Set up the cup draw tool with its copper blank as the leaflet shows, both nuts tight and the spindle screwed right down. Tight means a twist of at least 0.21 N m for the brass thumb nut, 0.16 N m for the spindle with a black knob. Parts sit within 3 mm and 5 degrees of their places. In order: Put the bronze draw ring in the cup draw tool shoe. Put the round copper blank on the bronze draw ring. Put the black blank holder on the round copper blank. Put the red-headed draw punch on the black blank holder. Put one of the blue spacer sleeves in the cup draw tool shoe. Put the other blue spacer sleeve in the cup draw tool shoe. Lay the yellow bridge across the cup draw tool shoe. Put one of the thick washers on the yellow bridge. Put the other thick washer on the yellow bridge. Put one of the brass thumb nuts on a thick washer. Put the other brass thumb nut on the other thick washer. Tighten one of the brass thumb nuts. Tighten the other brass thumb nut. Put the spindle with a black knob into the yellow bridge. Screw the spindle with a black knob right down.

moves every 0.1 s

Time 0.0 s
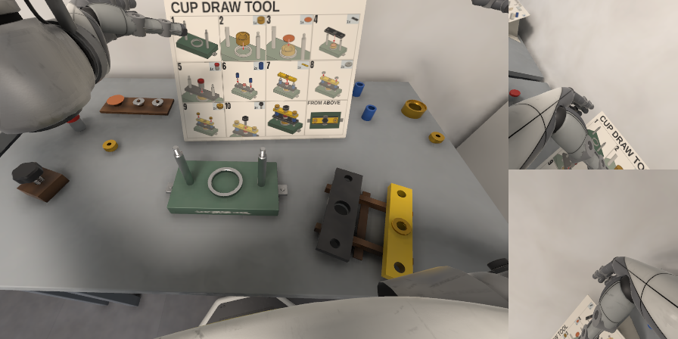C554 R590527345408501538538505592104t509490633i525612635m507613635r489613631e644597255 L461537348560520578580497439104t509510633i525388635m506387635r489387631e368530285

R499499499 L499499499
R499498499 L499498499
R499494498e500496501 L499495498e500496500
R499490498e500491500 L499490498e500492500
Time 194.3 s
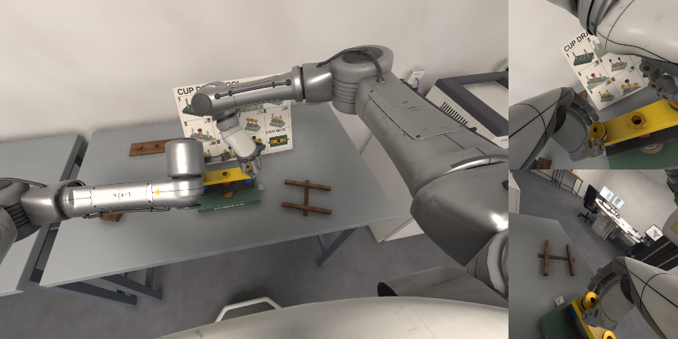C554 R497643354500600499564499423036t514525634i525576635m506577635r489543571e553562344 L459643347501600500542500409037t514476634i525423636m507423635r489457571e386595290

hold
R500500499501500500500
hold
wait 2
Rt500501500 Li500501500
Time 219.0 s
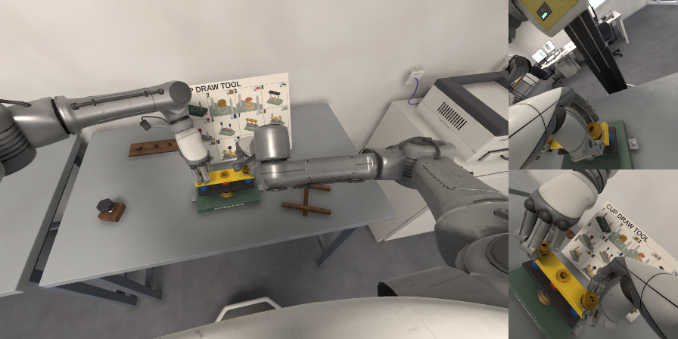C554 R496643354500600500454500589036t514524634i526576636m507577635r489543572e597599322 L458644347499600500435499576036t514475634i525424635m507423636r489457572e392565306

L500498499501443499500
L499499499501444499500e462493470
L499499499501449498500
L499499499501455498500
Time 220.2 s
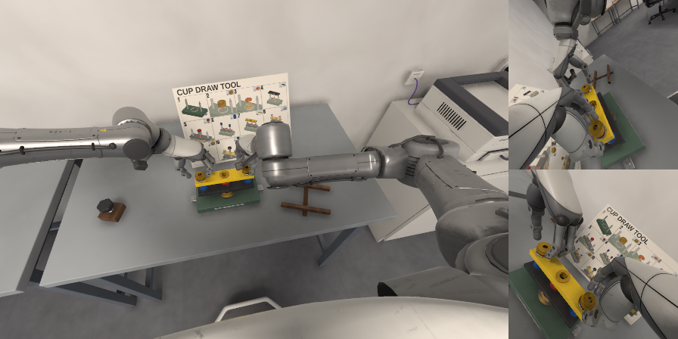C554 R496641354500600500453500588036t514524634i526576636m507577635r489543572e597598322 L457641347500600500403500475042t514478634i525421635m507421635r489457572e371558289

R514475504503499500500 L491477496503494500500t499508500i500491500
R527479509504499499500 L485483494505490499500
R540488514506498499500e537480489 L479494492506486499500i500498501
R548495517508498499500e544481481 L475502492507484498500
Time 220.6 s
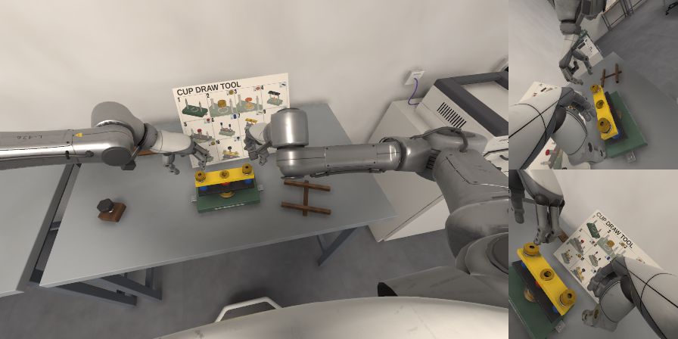C554 R504633358500600505452496588036t514524634i526576636m507577635r489543572e607591321 L453634346500600505406502465058t513485634i525412635m507412635r489457572e364556281

R551498519509498500500e545482475 L474505491508483498500
R551498520509498500500 L474505491508483498500i500501500
R551498519509497499500 L473506491508483498500
R551498519509497499500 L473506492508482498500
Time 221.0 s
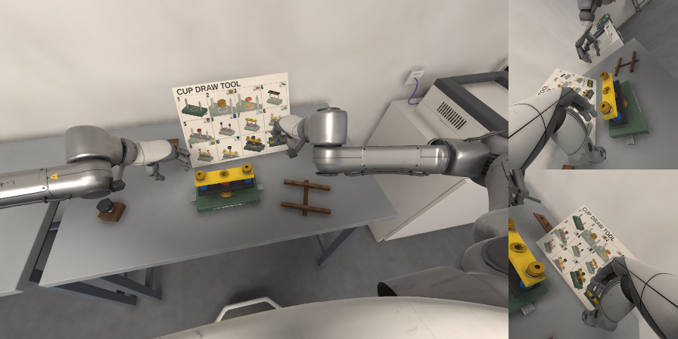C554 R527632368501598519448484584036t514524634i526576636m507577635r489543572e625583309 L440636343500599517420510441058t513486634i525412636m507412635r489457572e355566264

R551498519509498499500 L473506492509482498500
R550499519509498500500 L473507492509483498500
R549499519509498500500e524482473 L473507492508483498500
R544499516508498500500 L472507492508482499500
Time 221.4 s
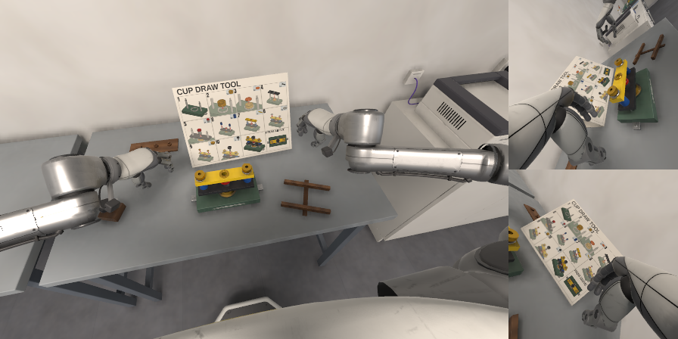C554 R548631377501595531445474580036t514524634i526576636m507577635r489543572e638575297 L429638341498596528437520425058t513486634i525412636m507412635r489457572e352579247

R535499513506499499500 L472506492507481499500
R524500508504499499500 L471507492504481498500e502520471
R512499504 L471506493501481497500
R503499501501500500500 L471506494498482497500
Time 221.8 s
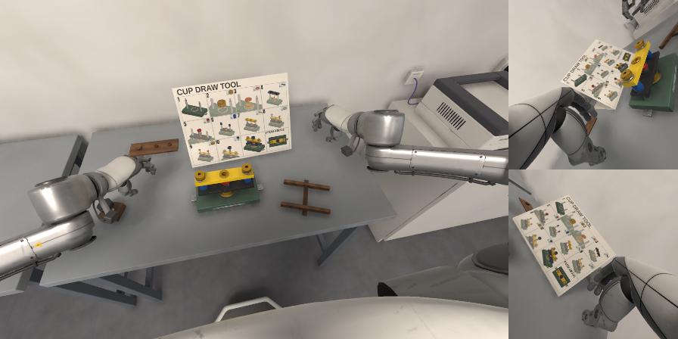C554 R559631381501593537444470577036t514524634i526576636m507577635r489543572e642572291 L418640339493594532457526414058t513486634i525412636m507412635r489457572e352587235

L471506495496482497500
L472505495494482496500
L472505494494482496500
L472504494494482496500
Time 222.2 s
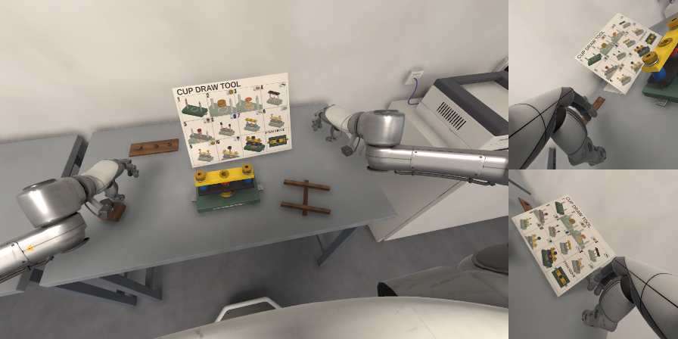C554 R559631381501593537444470577036t514524634i526576636m507577635r489543572e642572291 L405643337492597523485521403058t513486634i525412636m507412635r489457572e352587230

L473504494493482496500
L473504495493483496500
L473504495494483496500e498493501
L472504495494483496500
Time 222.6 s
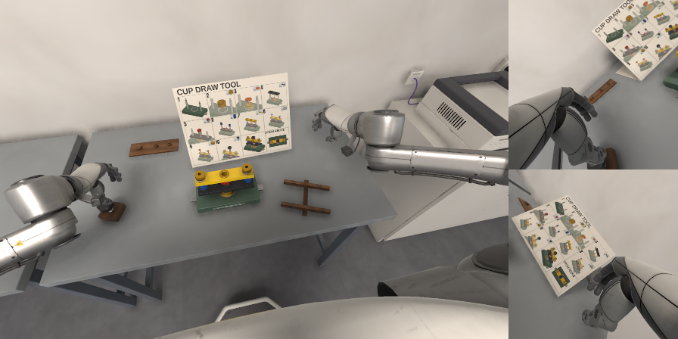C554 R559631381501593537444470577036t514524634i526576636m507577635r489543572e642572291 L393645334494599511511512401058t513486634i525412636m507412635r489457572e351585229

L472504494493483496500
L474506494493483496500
L478509496495486497500
L484513497497490498500
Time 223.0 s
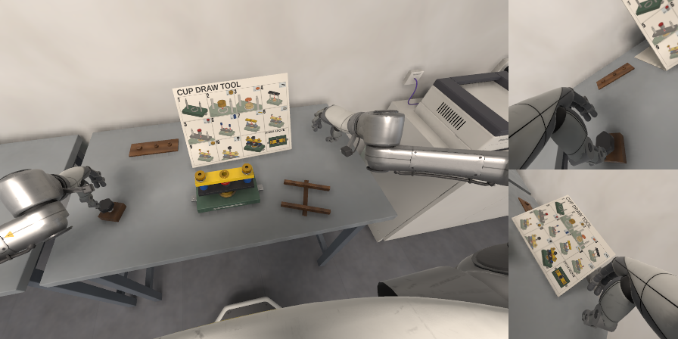C554 R559632381501593537444470577036t514524634i526576636m507577635r489543572e642572291 L383648332499600502534502406058t513486634i525412636m507412635r489457572e351583229

L492515497498495499500
L498512498
L501505499500500501500
R501499499 L501501499
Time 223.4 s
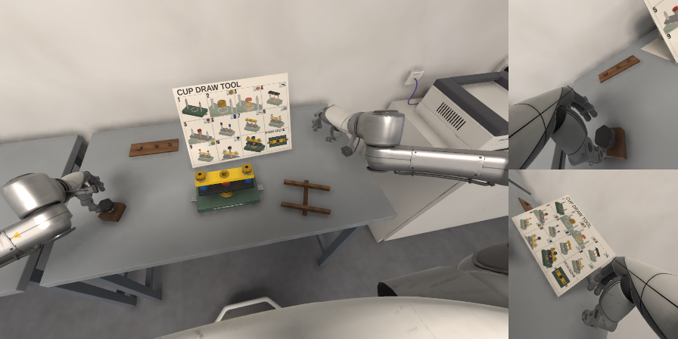C554 R559632381501593537444470577036t514524634i526576636m507577635r489543572e642572291 L381653332500600500538500408058t513486634i525412636m507412635r489457572e352586229

hold
hold
hold
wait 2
L498507499
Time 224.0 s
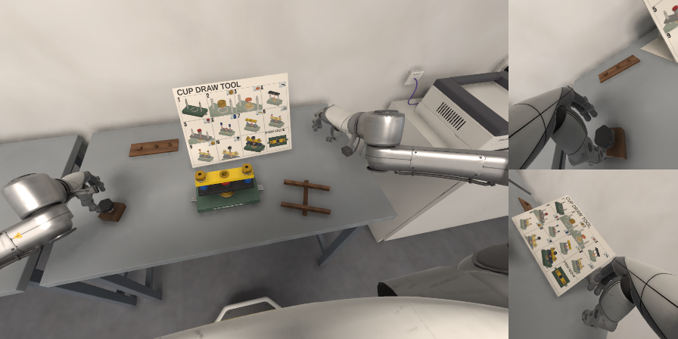C554 R559632381501593537444470577036t514524634i526576636m507577635r489543572e642572291 L381653332499600500538500408058t513486634i525412636m507412635r489457572e352587229

L496514499
L497517498
L499516498
L500514499
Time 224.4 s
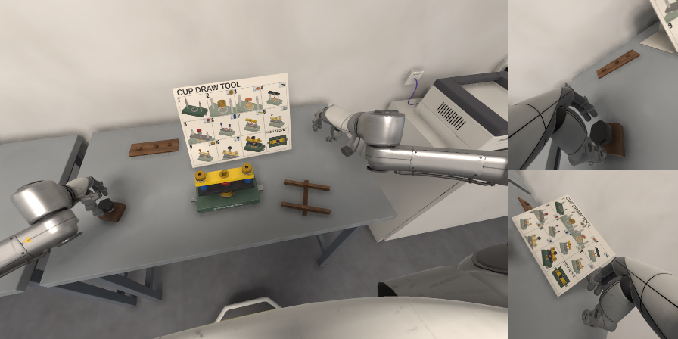C554 R559631381501593537444470577036t514524634i526576636m507577635r489543572e642572291 L380661331499600500538500408058t513486634i525412636m507412635r489457572e353590228

L500510499
L500506499
hold
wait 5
Lt501497500i500503500m500503501
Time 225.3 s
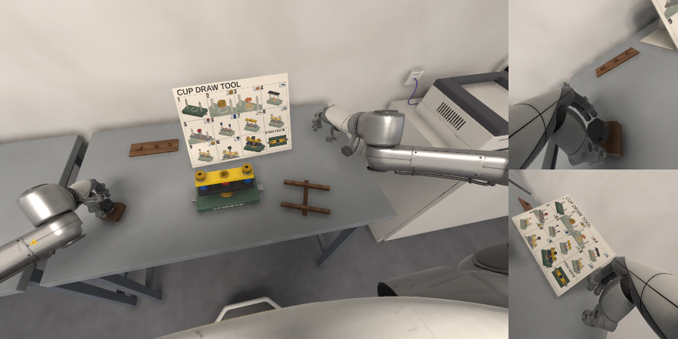C554 R559632381501593537444470577036t514524634i526576636m507577635r489543572e642572291 L380663332499600500538500408058t513486634i525412636m507412635r489457572e354593228

Lt501495500i500505500m500504501
Li500505500m500505500
Lt501496500i500506500m500506500
Lt501496500i500506500m500506500
